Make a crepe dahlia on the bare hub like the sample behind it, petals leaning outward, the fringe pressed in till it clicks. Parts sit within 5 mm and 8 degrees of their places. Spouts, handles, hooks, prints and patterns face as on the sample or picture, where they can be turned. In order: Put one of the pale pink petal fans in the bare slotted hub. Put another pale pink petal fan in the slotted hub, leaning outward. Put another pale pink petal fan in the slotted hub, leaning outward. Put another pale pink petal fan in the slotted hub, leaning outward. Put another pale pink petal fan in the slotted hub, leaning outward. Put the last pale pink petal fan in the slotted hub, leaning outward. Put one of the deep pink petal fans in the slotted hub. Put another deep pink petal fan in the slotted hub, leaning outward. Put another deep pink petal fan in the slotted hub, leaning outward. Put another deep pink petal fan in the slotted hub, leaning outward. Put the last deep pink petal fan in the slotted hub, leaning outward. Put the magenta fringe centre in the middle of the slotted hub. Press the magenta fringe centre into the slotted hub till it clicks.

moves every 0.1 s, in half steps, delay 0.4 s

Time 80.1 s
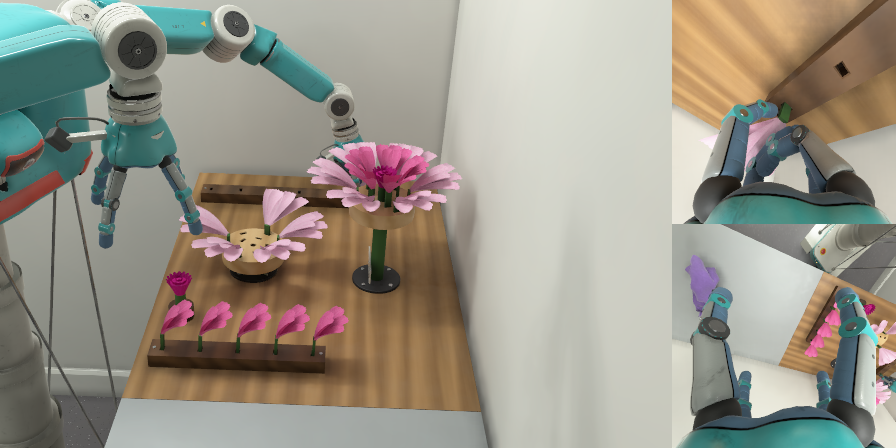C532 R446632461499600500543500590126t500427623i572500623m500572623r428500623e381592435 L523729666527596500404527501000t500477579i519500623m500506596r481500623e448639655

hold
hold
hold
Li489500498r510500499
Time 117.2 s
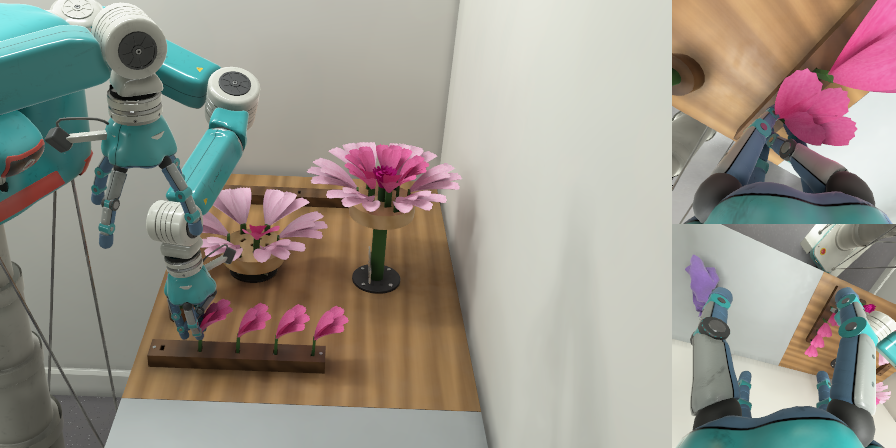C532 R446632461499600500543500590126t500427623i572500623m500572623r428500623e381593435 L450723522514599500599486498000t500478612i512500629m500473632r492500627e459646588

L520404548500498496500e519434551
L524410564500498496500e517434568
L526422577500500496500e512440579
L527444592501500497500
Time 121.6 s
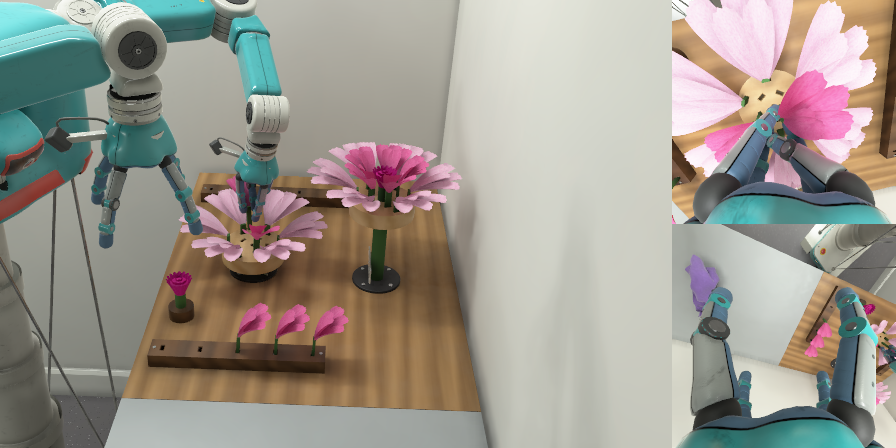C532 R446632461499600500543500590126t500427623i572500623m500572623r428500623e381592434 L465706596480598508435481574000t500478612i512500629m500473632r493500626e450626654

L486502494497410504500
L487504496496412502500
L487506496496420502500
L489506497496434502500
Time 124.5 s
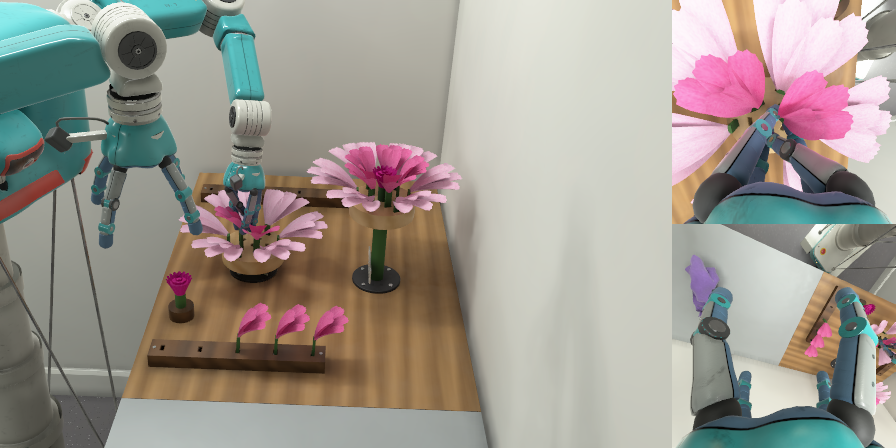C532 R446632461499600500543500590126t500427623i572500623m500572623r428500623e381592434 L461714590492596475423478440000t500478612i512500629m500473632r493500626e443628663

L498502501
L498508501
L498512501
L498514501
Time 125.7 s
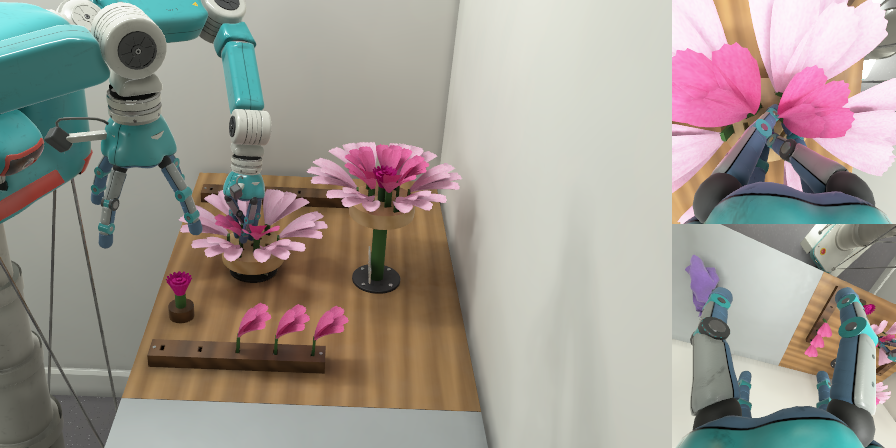C532 R446632461499600500543500590126t500427623i572500623m500572623r428500623e381592434 L461719590492596475423478440000t500478612i512500629m500473632r495500626e444631662

Lt500499498i504500501m500508498r493500502
L502494504t500500499r500500499
L505486506t500498498i498500499m500508498r502500499
L511468508503502501500t500498498m500508498
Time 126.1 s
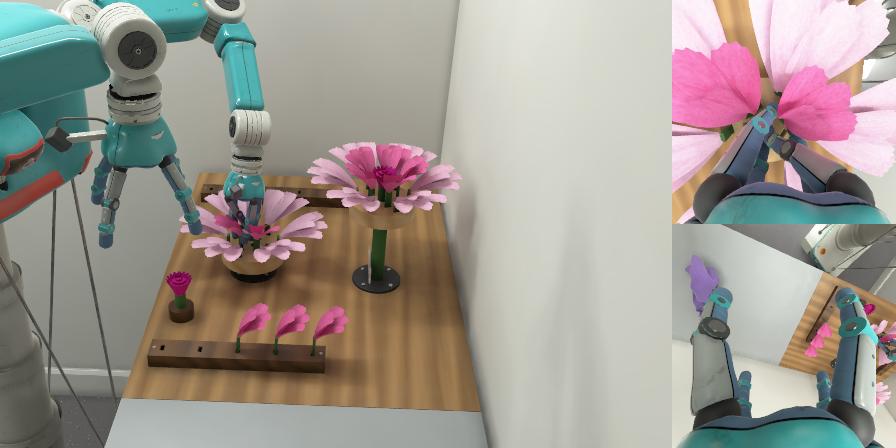C532 R446632461499600500543500590126t500427623i572500623m500572623r428500623e381592434 L461719590492596475423478440000t500478612i519500631m500474632r482500631e444631662

L513450507508506503500m500505499e505466497
L513428503512512505500
L512416496515522508500t500499498
L507424483516540505500m500505499
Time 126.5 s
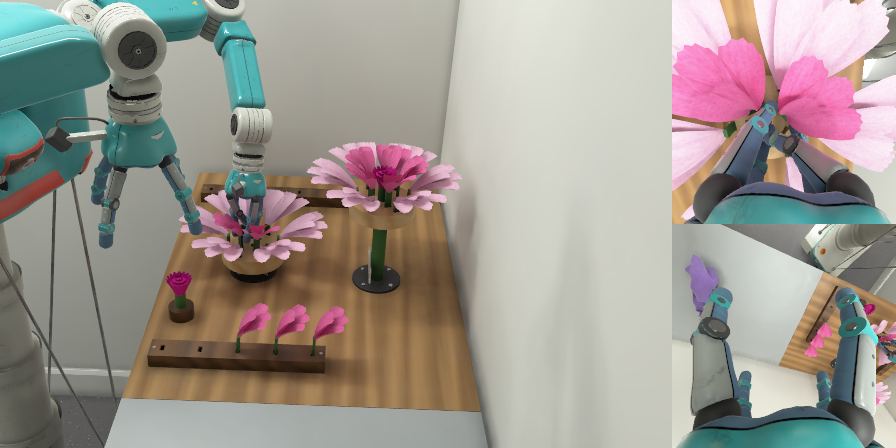C532 R446632461499600500543500590126t500427623i572500623m500572623r428500623e381592434 L462716591492597475423478440000t500478611i518500631m500475631r482500630e443629663

L501442468513558503500t500500499
L496466453507578501500t500499498m500504499
L493486443504594498500t500499499
L491496439501602497500
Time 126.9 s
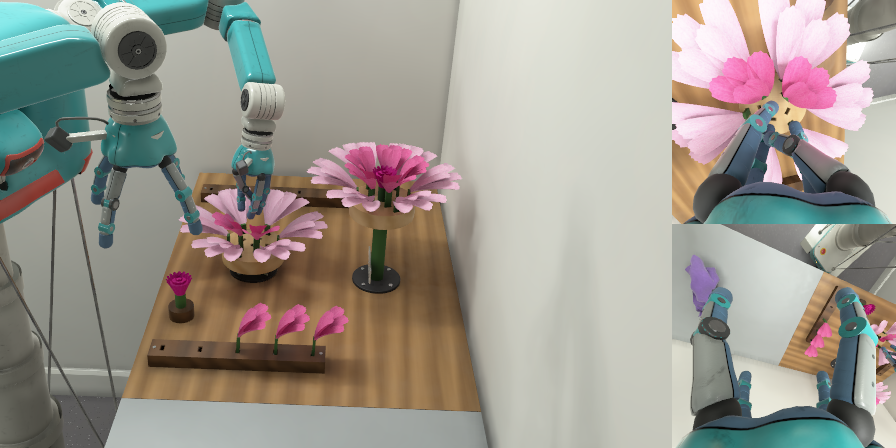C532 R446632461499600500543500590126t500427623i572500623m500572623r428500623e381592434 L465699589484598490412481457000t500479611i518500630m500475631r482500630e447622659

L488500438499604498500
L488500438497604499500e533512420
L488500438497604499500
L488500438497604499500m500503499
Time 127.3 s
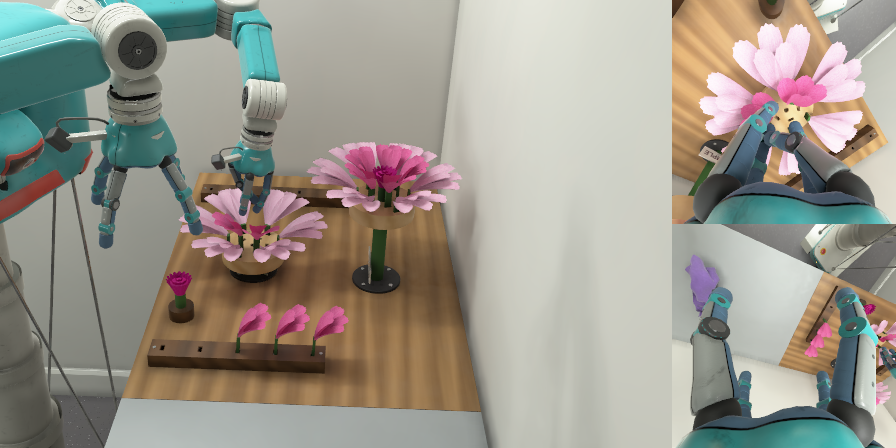C532 R446632461499600500543500590126t500427623i572500623m500572623r428500623e380592434 L463696577483598505404482524000t500479611i518500630m500475631r482500630e456626645

L488502438497604499500
L488500438497604499500
L488500438497604499500
L488500438497604499500e507496440
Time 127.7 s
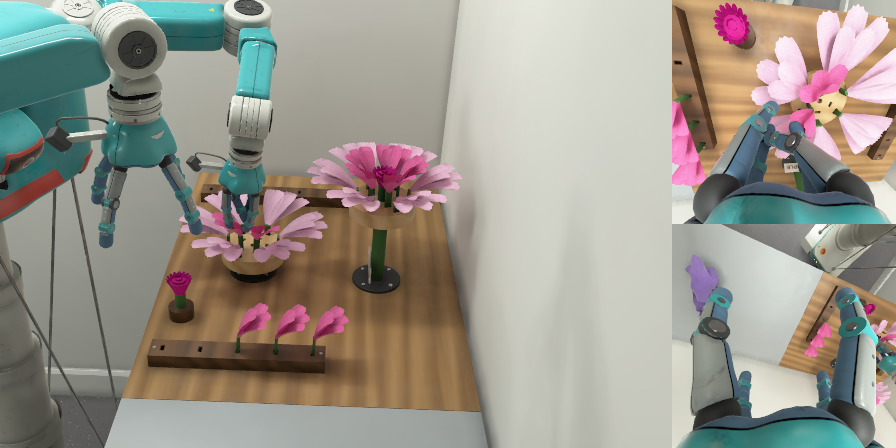C532 R446632461499600500543500590126t500427623i572500623m500572623r428500623e380592434 L462697564491599514449483584000t500479611i518500630m500475631r482500630e462629629

L487504439496604500500e504496442
L486514438496604502500e501502445
L487528435498604501500
L485544431498606501500
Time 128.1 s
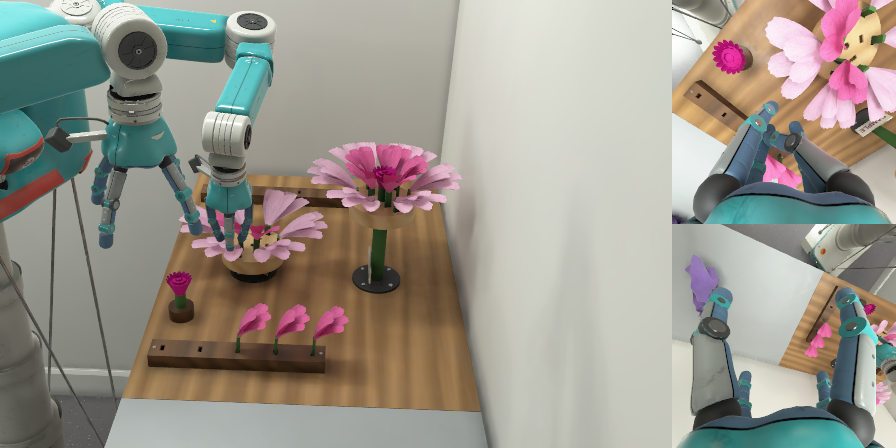C532 R446632461499600500543500590126t500427623i572500623m500572623r428500623e380592434 L460698552502599515514485598000t500479611i518500630m500476630r482500630e464630614

L484552430498604501500
L487562435500594500500
L489564440499580498500
L496560453497558499500
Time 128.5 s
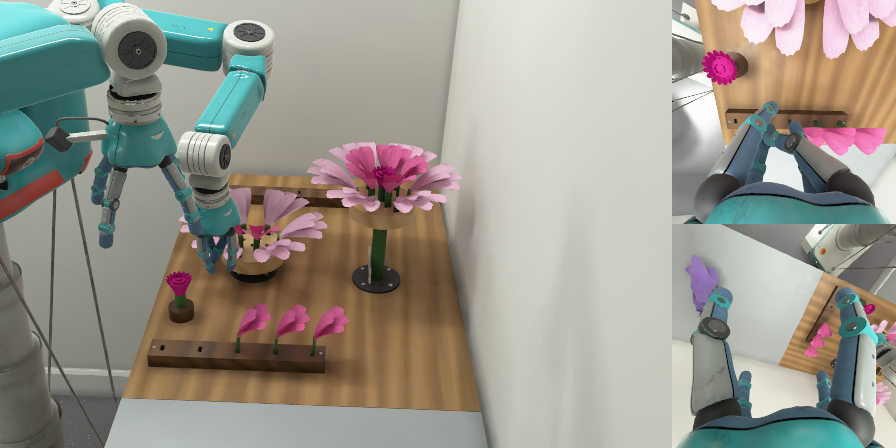C532 R446632461499600500543500590126t500427623i572500623m500572623r428500623e380592434 L458704537511599509579486560000t500479611i518500630m500476630r482500630e464632601

L502554465498536501500
L505538479500518500500
L505522488
L503510496
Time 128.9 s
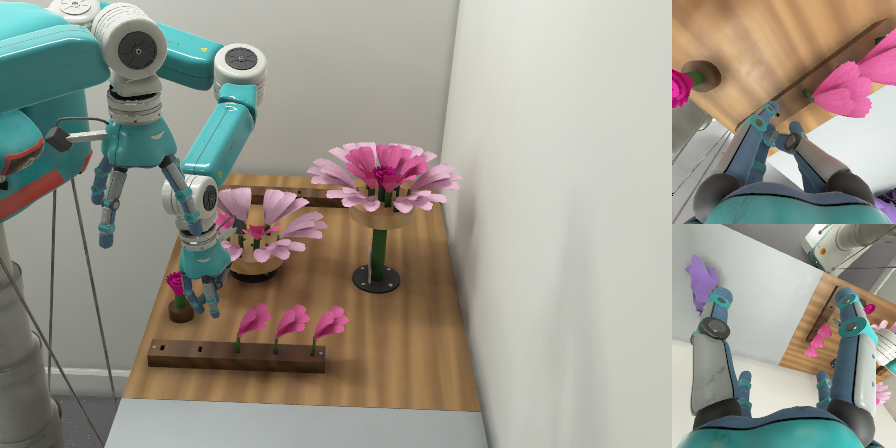C532 R446632461499600500543500590126t500427623i572500623m500572623r428500623e381592434 L456719523514599501599486503000t500479611i518500630m500476630r482500630e461640590

hold
L498496501
hold
hold
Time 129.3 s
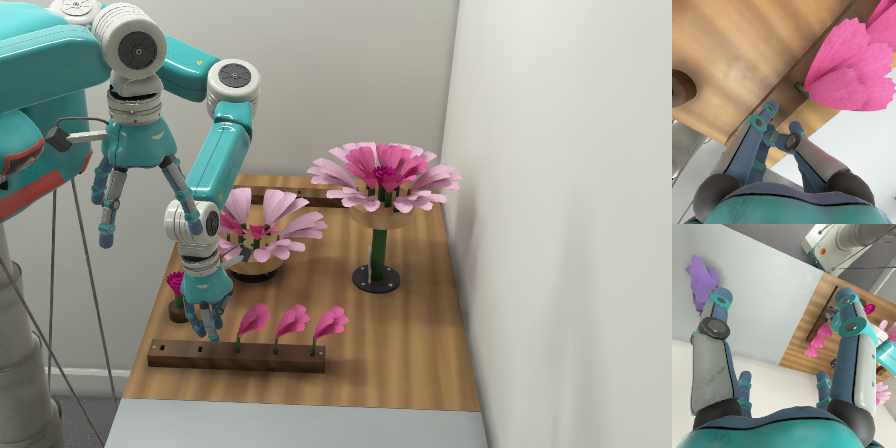C532 R446632461499600500543500590126t500427623i572500623m500572623r428500623e380592434 L458724521514599500599486498000t500479611i518500630m500476630r482500630e459644587

Lm500503499
L504498503
L513500503t500500499
L523502501t500499499
L533504503498500501500t500500499
L535506502t500499499
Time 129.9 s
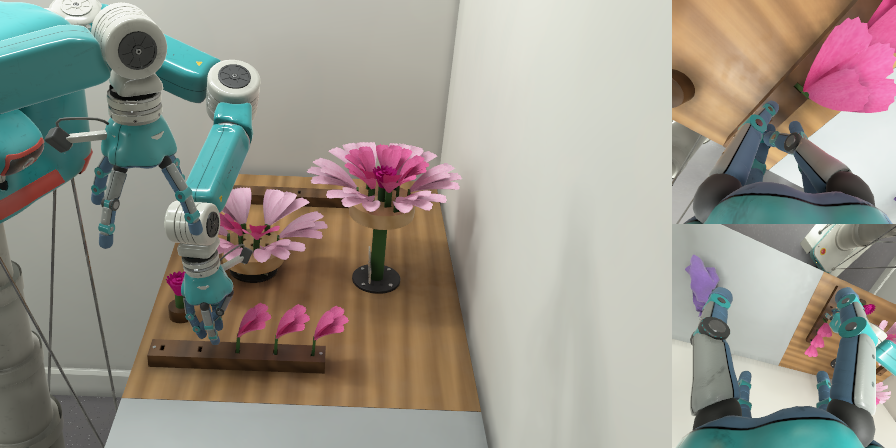C532 R446632461499600500543500590126t500427623i572500623m500572623r428500623e380592434 L458724521514599500599486498000t500479611i518500630m500476630r482500630e459644587

L529504503t500499500
L514502502t500499499
L505498502t500499500
hold
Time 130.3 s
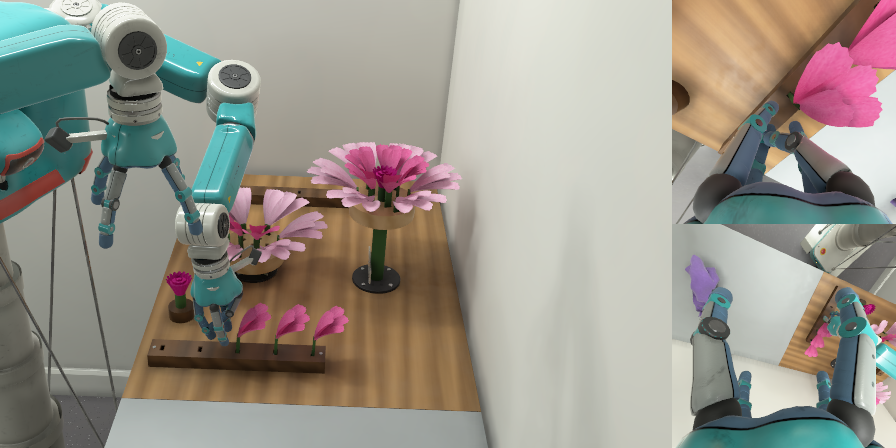C532 R446632461499600500543500590126t500427623i572500623m500572623r428500623e380592434 L465726521514599500599486498000t500479610i518500630m500476630r482500630e459644588

hold
L498498501i500500499m500504500r502500499
Lt500499499i493500498r509500497
Lt500498499i486500495m500505500r515500495
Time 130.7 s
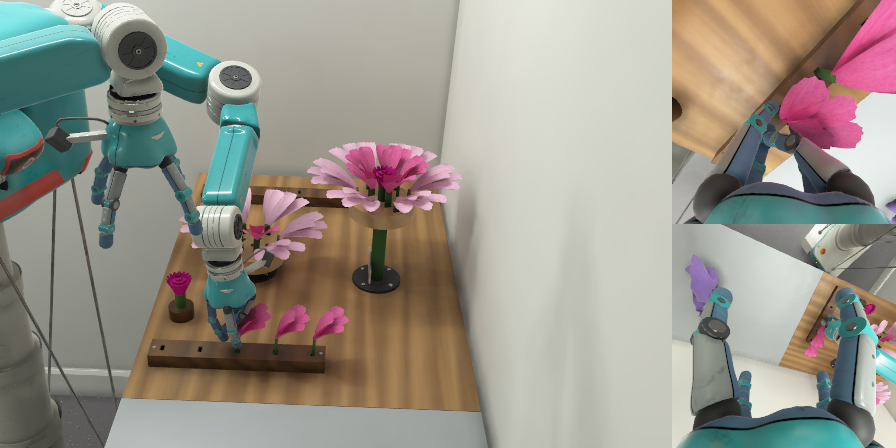C532 R446632461499600500543500590126t500427623i572500623m500572623r428500623e380592434 L467726521513599500599487498000t500479611i518500630m500476630r482500630e459645588

Li485500494r514500494
Li486500494m500506500r514500494
Li486500493r514500494
hold
Lt500497498m500508499
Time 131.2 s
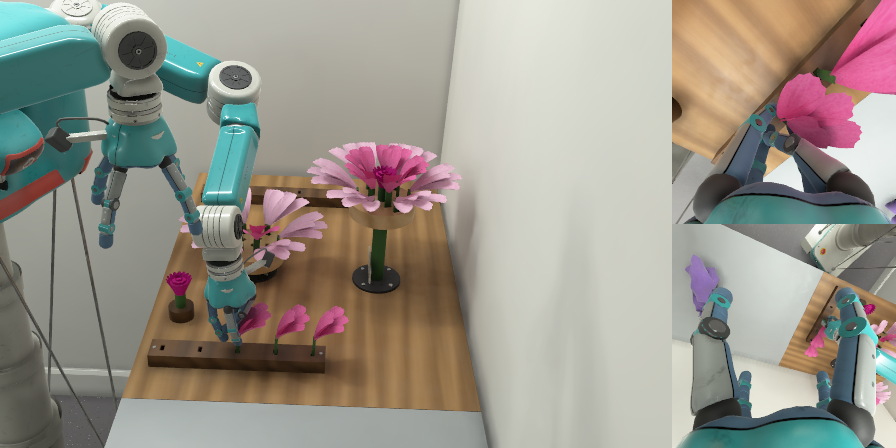C532 R446632461499600500543500590126t500427623i572500623m500572623r428500623e380592434 L467726521514599500599486498000t500478611i511500628m500475631r489500628e459645588

Li487500494r514500493
Lt500496497
hold
hold
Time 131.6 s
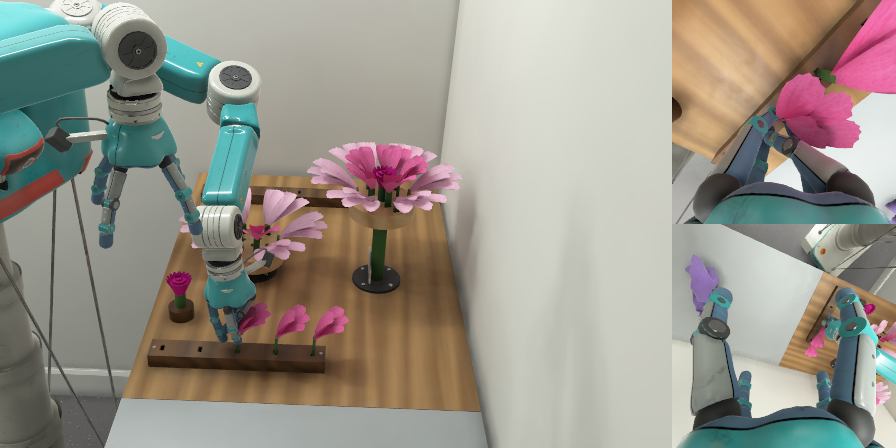C532 R446632461499600500543500590126t500427623i572500623m500572623r428500623e380592434 L467726521514599500599486498000t500479612i510500627m500474632r489500628e459645588

L498490501
L500482500499498498500
L501466502
L498450505500496500500e511466508
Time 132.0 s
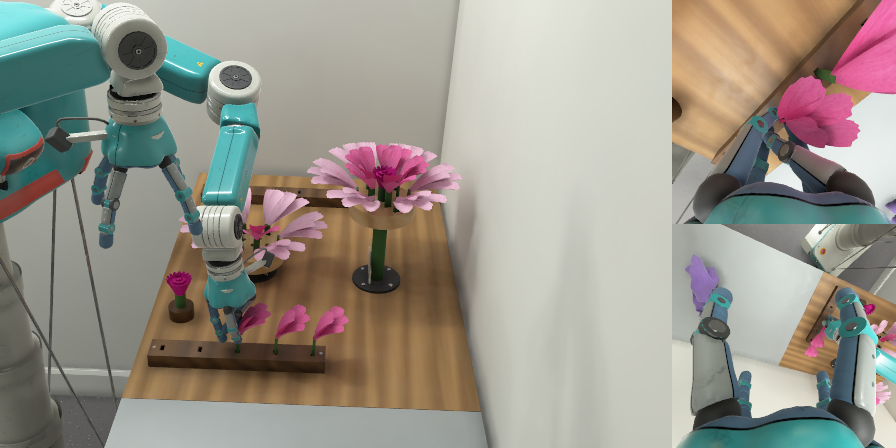C532 R446632461499600500543500590126t500427623i572500623m500572623r428500623e380592434 L467726521514599500599486498000t500478612i510500627m500473632r490500627e459645588

L499430516502486499500
L499414528501476497500
L498402544502462495500
L495398559502448495500
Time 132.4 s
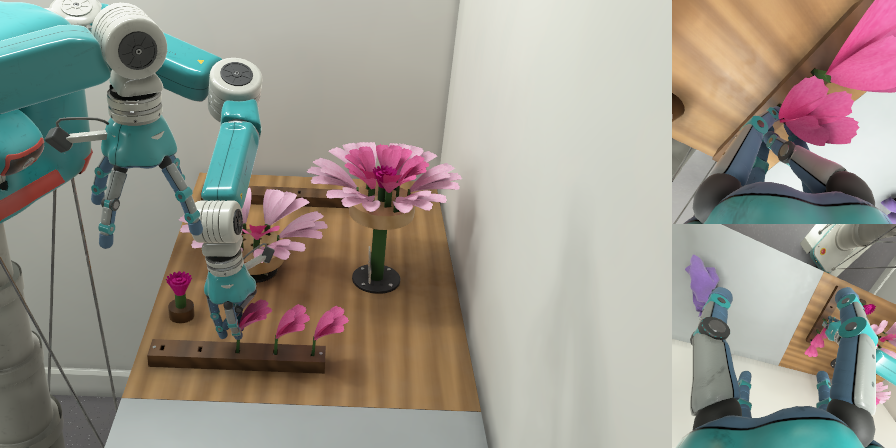C532 R446632461499600500543500590126t500427623i572500623m500572623r428500623e380592434 L467720522514599499599486500000t500478612i510500627m500473632r491500627e460640589

L493410573503432496500
L494430584503418496500e508456563
L496454597504404498500e504468570
L494474607503394501500e500480579
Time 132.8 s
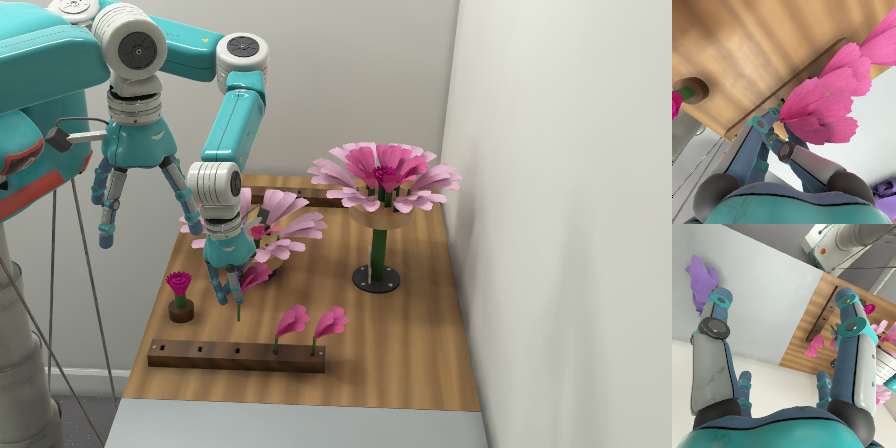C532 R446632461499600500543500590126t500427623i572500623m500572623r428500623e380592434 L467703529516599503596483521000t500478612i509500627m500473632r491500627e464628598

L494484611503390501500
L495486613502388499500
L495488613502388499500
L495486613502388499500
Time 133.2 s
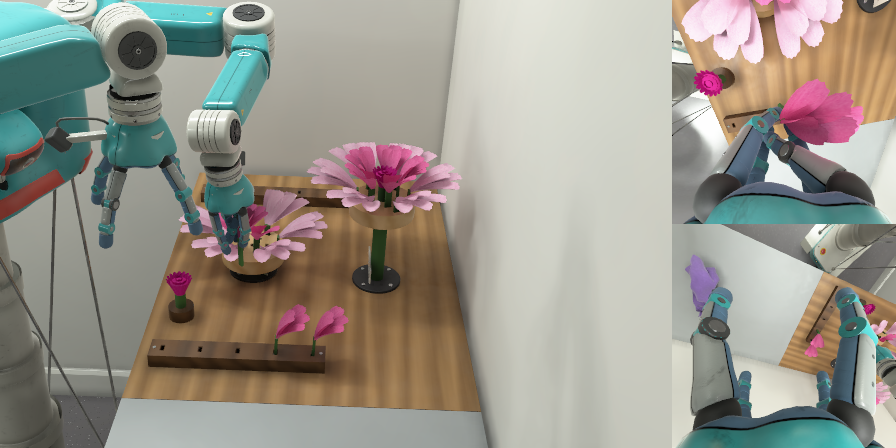C532 R446632461499600500543500590126t500427623i572500623m500572623r428500623e381592434 L465690551511598516556481581000t500478612i509500627m500473632r491500627e465621614

L493490609500392500500
L495496604500398500500
L495510586502416499500e456484577
L495530564503438501500e467494553
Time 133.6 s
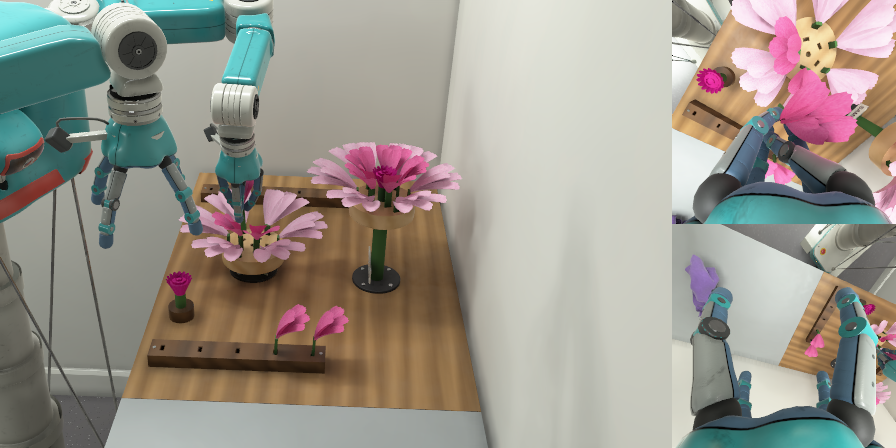C532 R446632461499600500543500590126t500427623i572500623m500572623r428500623e381592434 L464688573498598519488481597000t500478612i509500627m500473632r491500627e460619636

L496554536501462502500e484514526
L498572517500482500500e500530504
L498572505
L498564501
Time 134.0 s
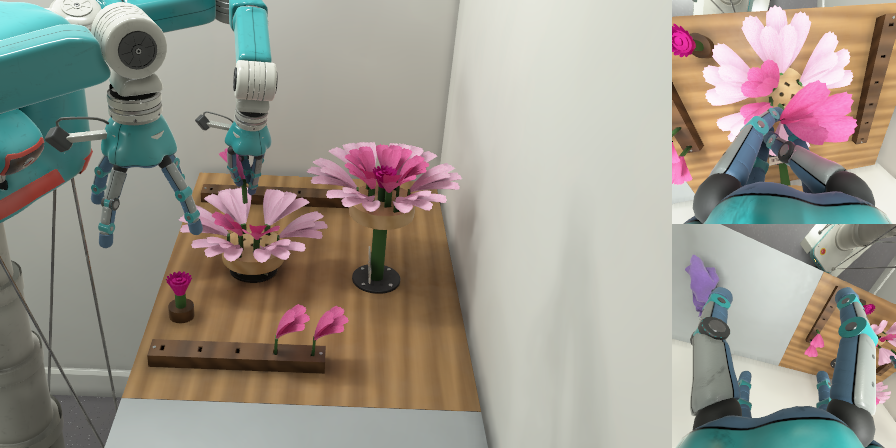C532 R446632461499600500543500590126t500427623i572500623m500572623r428500623e381592434 L463689593486598513429481567000t500478612i509500627m500473632r491500627e450616653

L498546501
L498526501
L498512501
hold
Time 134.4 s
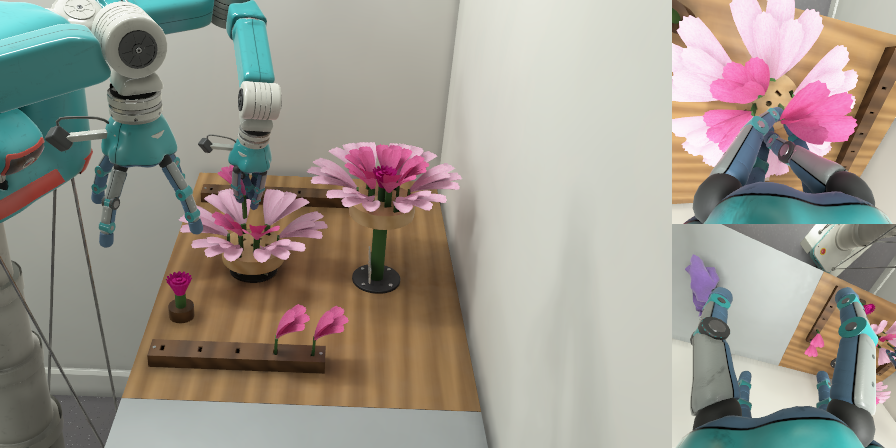C532 R446632461499600500543500590126t500427623i572500623m500572623r428500623e380592434 L463704596484598512421480558000t500478612i509500627m500473632r491500627e451623653

hold
hold
L496498502
L494500501498500501500
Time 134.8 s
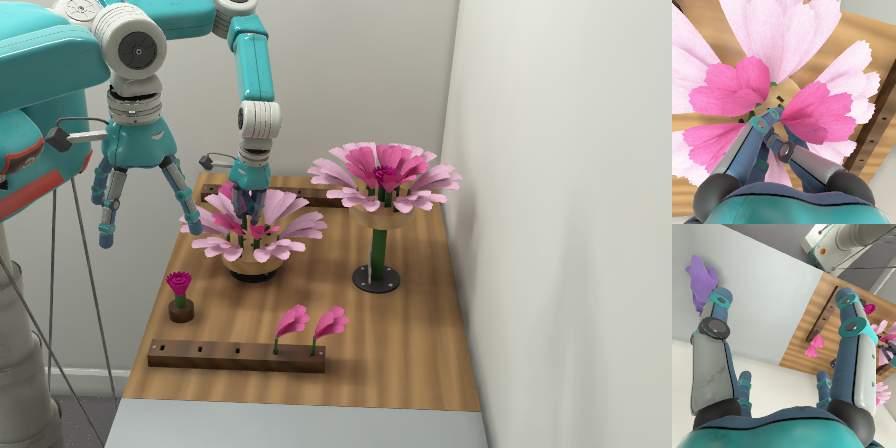C532 R446632461499600500543500590126t500427623i572500623m500572623r428500623e380592434 L463710596484598512421481558000t500478612i509500627m500473632r491500627e452625652

L489504501496500502500
L489504501496500502500
L494506501
L499508503
L501508502
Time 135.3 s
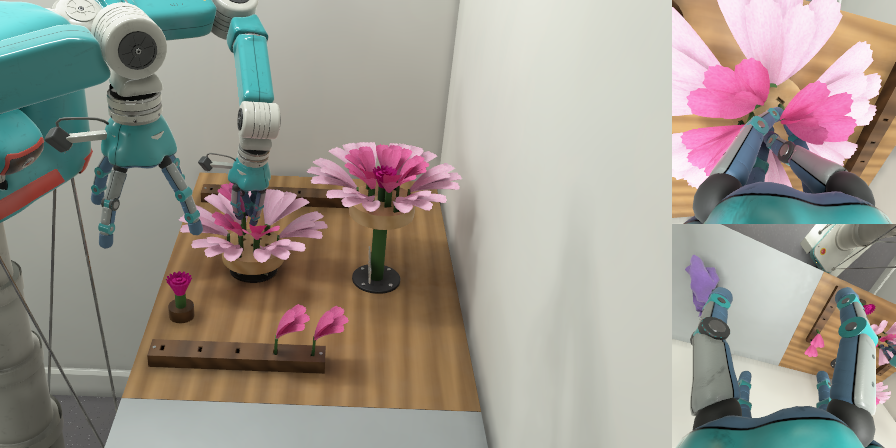C532 R446632461499600500543500590126t500427623i572500623m500572623r428500623e380592434 L461711597484598510421481558000t500478612i509500627m500473632r491500627e451625653

L501506502
L501508502
L498508501
L498508501
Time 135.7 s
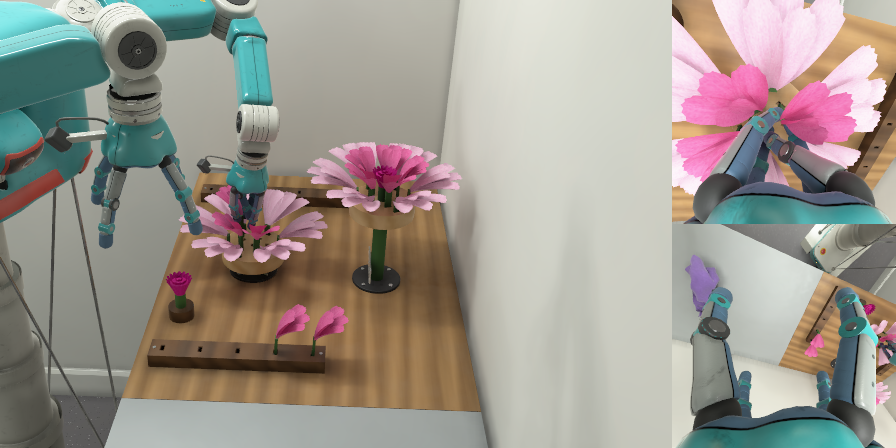C532 R446632461499600500543500590126t500427623i572500623m500572623r428500623e380592434 L461713597483598510421481559000t500478612i509500627m500473632r491500627e451626653

hold
hold
hold
L497502499
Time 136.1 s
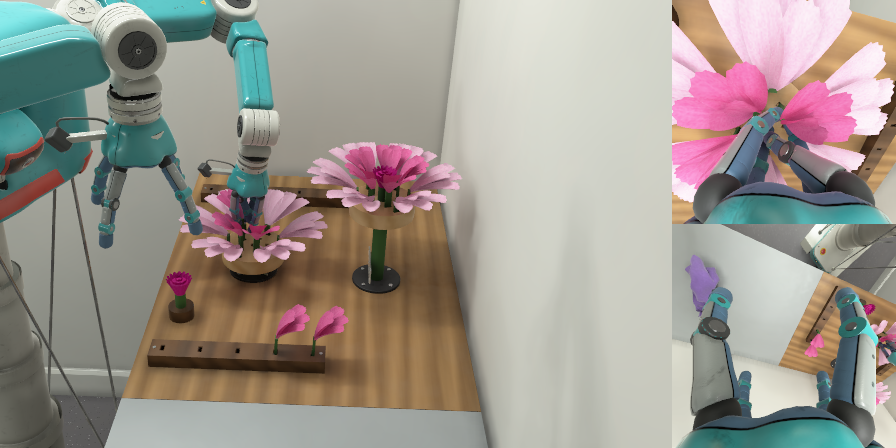C532 R446632461499600500543500590126t500427623i572500623m500572623r428500623e380592434 L461715597483598510421481558000t500478612i509500627m500473632r491500627e451628653

L497508499
L498514501
L498516501
L498516501
L496512500i492500496
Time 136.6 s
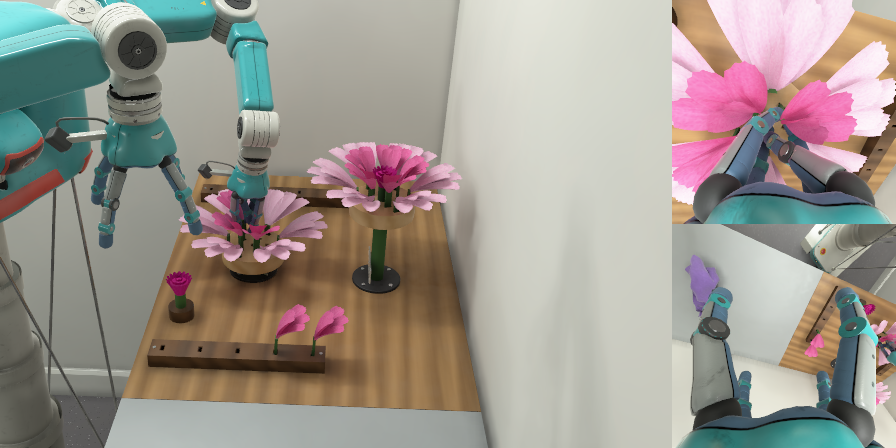C532 R446632461499600500543500590126t500427623i572500623m500572623r428500623e380592434 L461716597484598510421481558000t500478612i509500627m500473632r491500627e451628652

L496508500
Lr514500493
hold
hold
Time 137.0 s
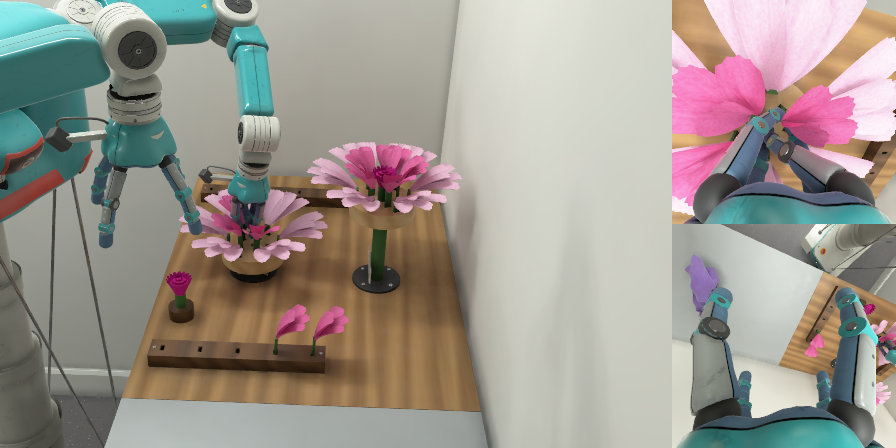C532 R446632461499600500543500590126t500427623i572500623m500572623r428500623e380592434 L462718597484598509421481558000t500478612i508500627m500473632r491500627e452630652

Lr513500494
hold
hold
hold
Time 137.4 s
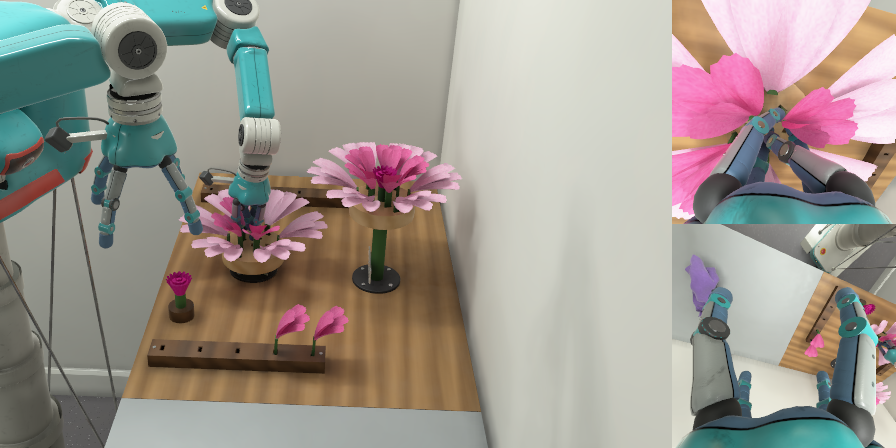C532 R446632461499600500543500590126t500427623i572500623m500572623r428500623e380592434 L462719597483598509421481558000t500478612i508500627m500473632r491500627e452630652

hold
hold
hold
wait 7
Li508500503m500505499r494500503
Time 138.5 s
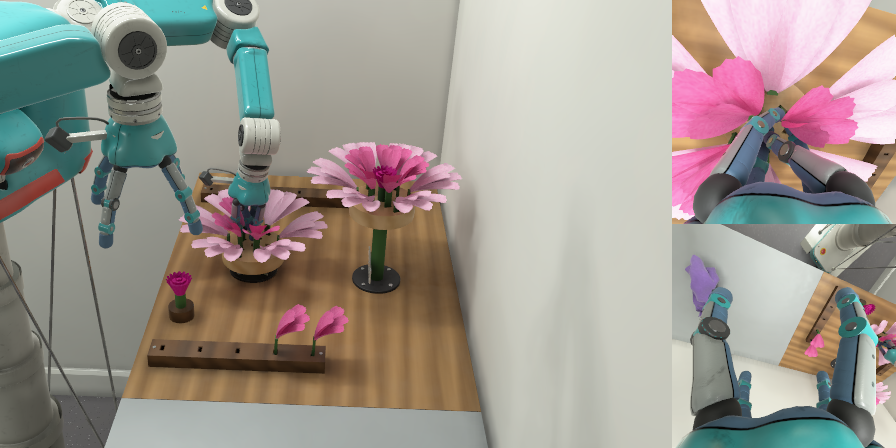C532 R446632461499600500543500590126t500427623i572500623m500572623r428500623e380592434 L462719597484598510421481558000t500478612i508500627m500473632r491500627e452630652

Lt500498497i509500504r492500503
Li510500504m500504499r492500503
Lt500498498i509500503r493500502
L498494496t500500499i509500502r496500501
L503488494t500499499r499500501
L508470489t500500499i508500502m500505499
L510448488500502500500t500499499i508500501r501500500
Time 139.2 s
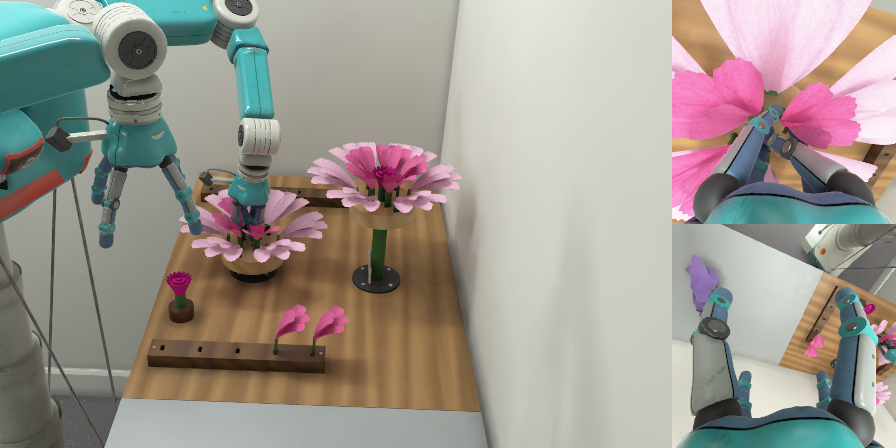C532 R446632461499600500543500590126t500427623i572500623m500572623r428500623e380592434 L462719597483598509421481558000t500478611i514500630m500473632r484500630e452630652

L510424484502506499500i509500501m500504499
L510412479504514498500i505500501
Re500502500 L507422465501534497500i502500500e514466475
L504442446499554498500i500500499
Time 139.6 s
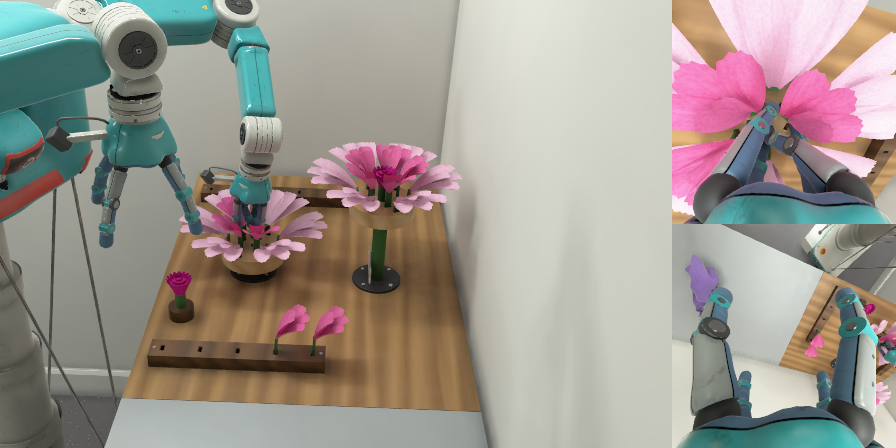C532 R446632461499600500543500590126t500427623i572500623m500572623r428500623e380592434 L463713595483598510421481559000t500479612i520500631m500474631r482500631e452628651

L500468426499576498500i498500499
L499488411497594499500i496500499
L498498404497602499500
L499500402497604499500e528510407
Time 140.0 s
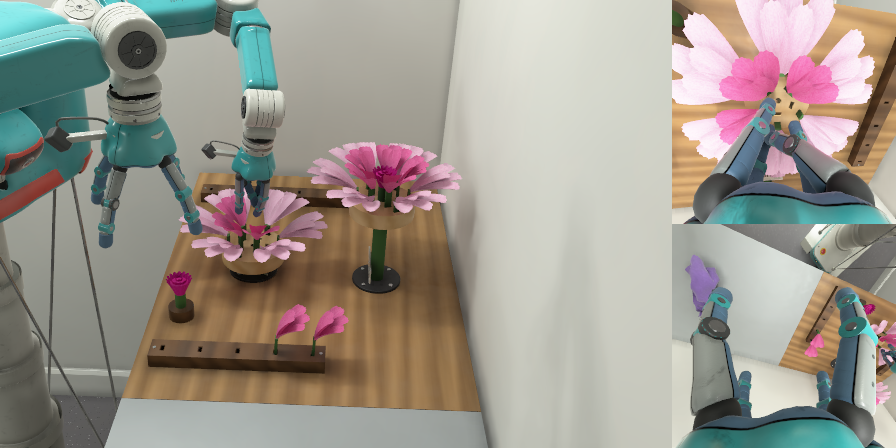C532 R446632461499600500543500590126t500427623i572500623m500572623r428500623e381592434 L465699590487598513433482572000t500479612i522500632m500474631r483500631e455621646

L499502402496606500500e521506410
L500504403496606500500
L501510405496604502500
L502518404496602502500
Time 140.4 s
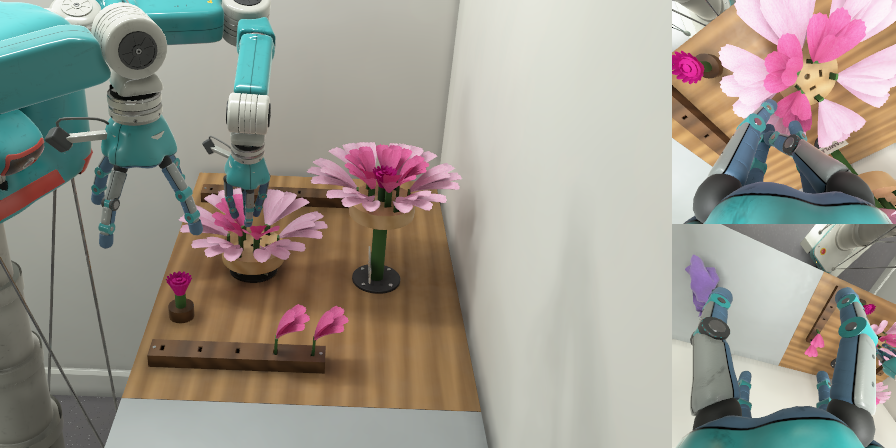C532 R446632461499600500543500590126t500427623i572500623m500572623r428500623e381592434 L466697570499599517495483598000t500479612i519500631m500474631r482500631e462624628

L507536404496598502500
L513552408498594501500
L517568415498582501500
L520576425498568501500
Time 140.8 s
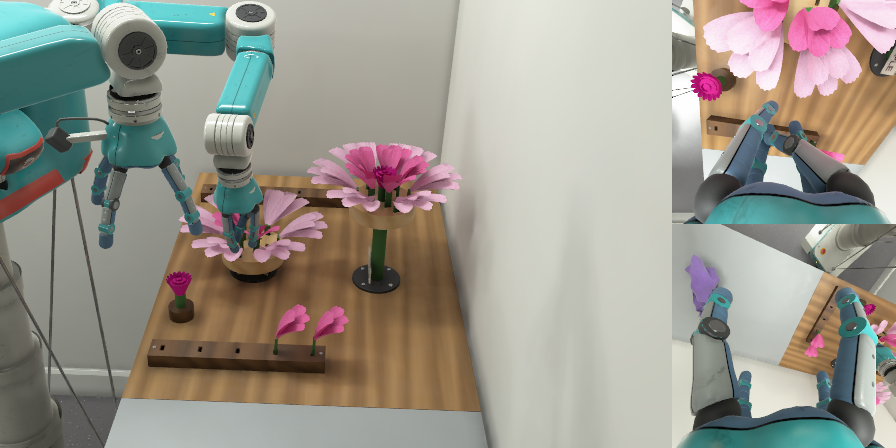C532 R446632461499600500543500590126t500427623i572500623m500572623r428500623e380592434 L467700546510599510573485567000t500479612i518500630m500474631r482500631e465627610

L519570441499550498500e480540440
L516560458499532498500
L511542474499516498500t500499499
L506526490
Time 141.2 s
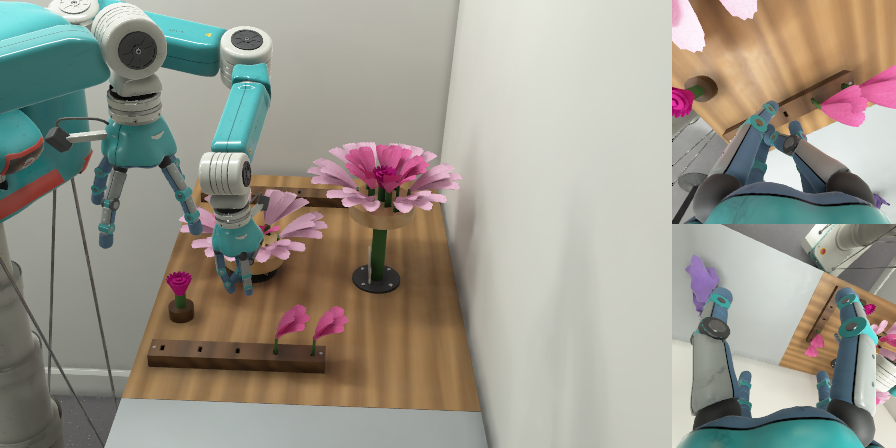C532 R446632461499600500543500590126t500427623i572500623m500572623r428500623e380592434 L470712529513599503597487519000t500479612i518500630m500474631r482500631e462636594

hold
L498500501m500503499
hold
hold
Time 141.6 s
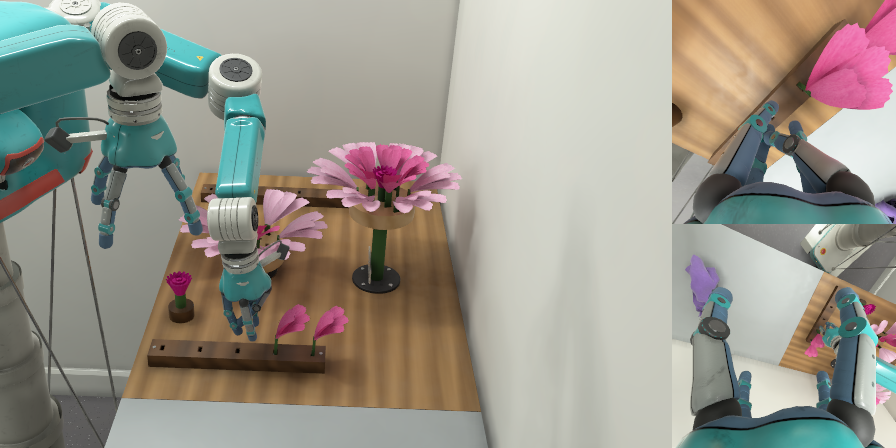C532 R446632461499600500543500590126t500427623i572500623m500572623r428500623e380592434 L474724520514599500599486498000t500479612i518500630m500474631r482500631e459642586

L508498503m500503499
L520500503498500501500t500499499
L529504503
L536506504m500503500
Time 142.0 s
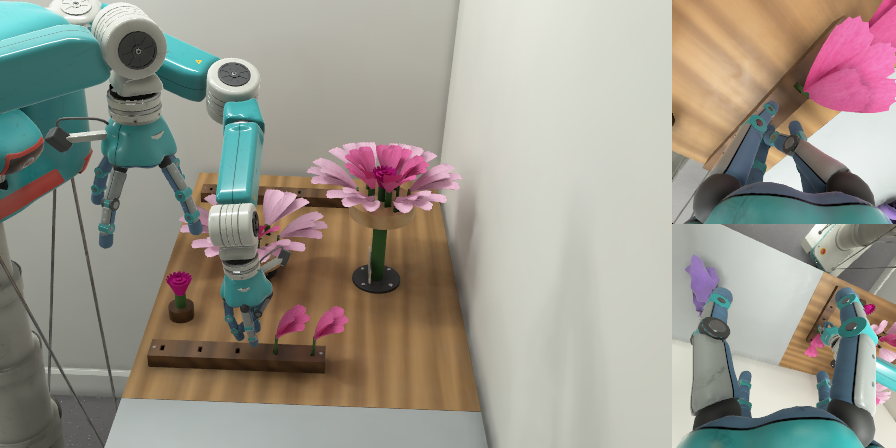C532 R446632461499600500543500590126t500427623i572500623m500572623r428500623e380592434 L474724520514599500599486498000t500479611i518500630m500475631r482500631e459643586

L532504501
L521502502
L510500502
hold
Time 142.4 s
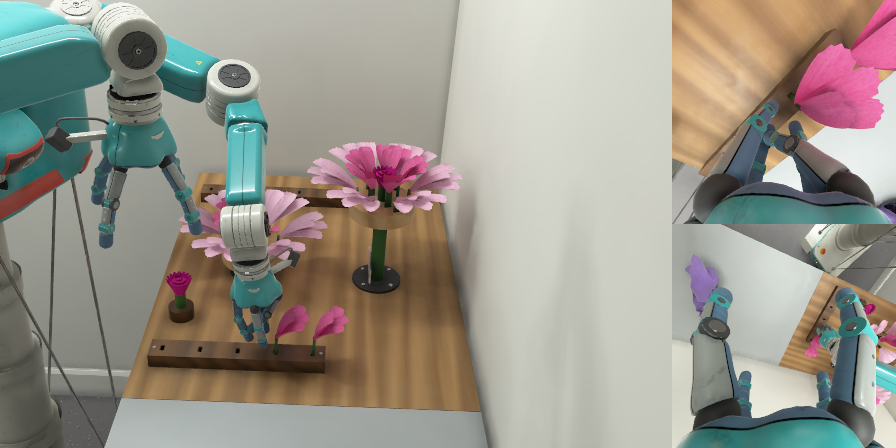C532 R446632461499600500543500590126t500427623i572500623m500572623r428500623e380592434 L481726521514599500599486498000t500479611i518500630m500475630r482500631e458644586

hold
hold
Li500500499r496500500
Lt500498499i493500498r503500499
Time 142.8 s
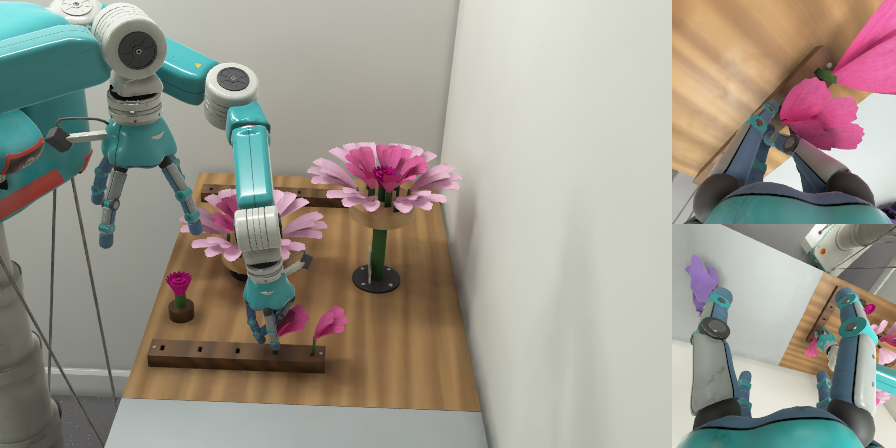C532 R446632461499600500543500590126t500427623i572500623m500572623r428500623e380592434 L483726521514599499599486498000t500479611i518500630m500475631r482500631e458645585

Li486500495m500504500r511500496
Lt500498498i485500495r515500495
Lt500498498i486500494r515500495
Li486500493m500506499r514500494
Lt500497498r514500494
hold
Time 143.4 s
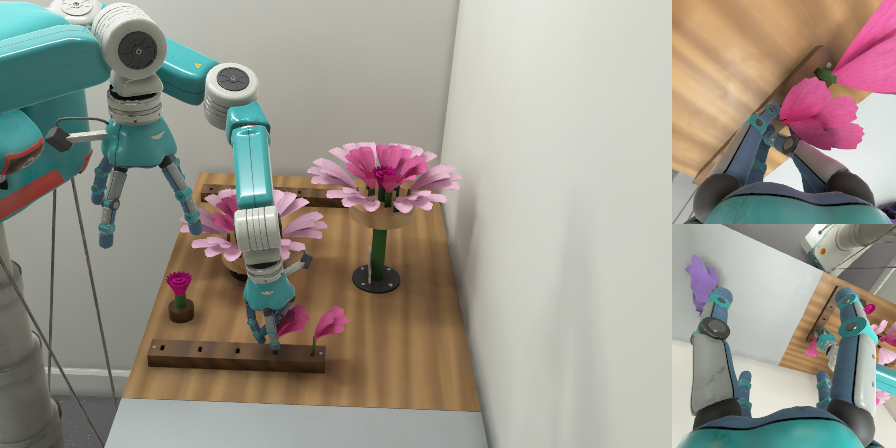C532 R446632461499600500543500590126t500427623i572500623m500572623r428500623e380592434 L483726521514599499599486498000t500478612i509500628m500474631r487500629e458645585

Lr514500494
hold
Li488500494
hold
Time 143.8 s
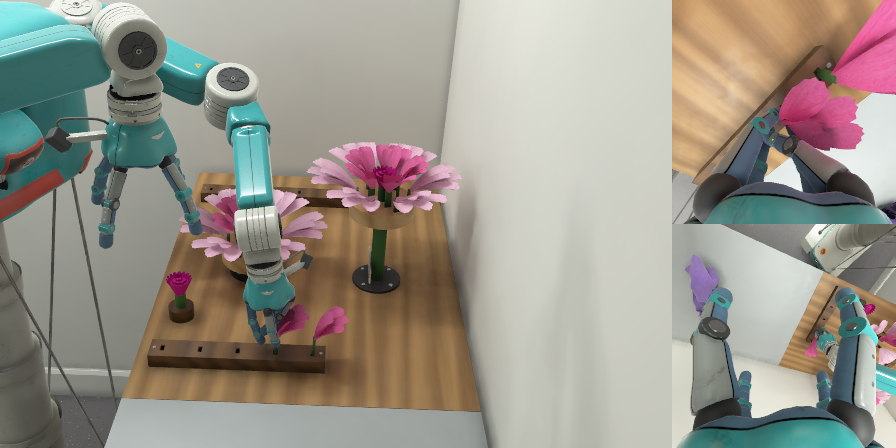C532 R446632461499600500543500590126t500427623i572500623m500572623r428500623e380592434 L483726521514599499599486498000t500478612i508500627m500474631r488500629e458645585

L498496501
L498490501
L500482500
L501468502
L497454504500498500500
L493436513499494498500
